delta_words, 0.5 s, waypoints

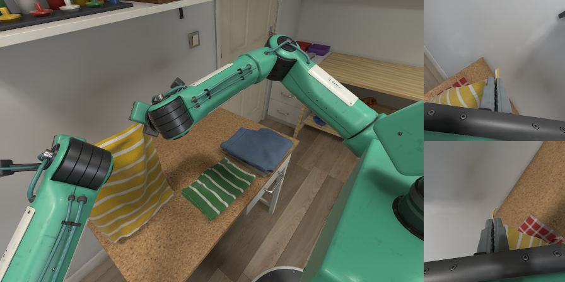R -209 337 494, -55 47 69, 78 59 22, 3. L -371 333 315, -75 48 46, 11 -60 79, 2. Base. Camera 1555, -3 66 75, 100 4 0

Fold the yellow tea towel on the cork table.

R right 12 down 38 away 5 tipnear 4 cw 1 tipright 4 close 2 L right 8 down 39 away 1 tipnear 3 tipright 3 close 2 B500500500
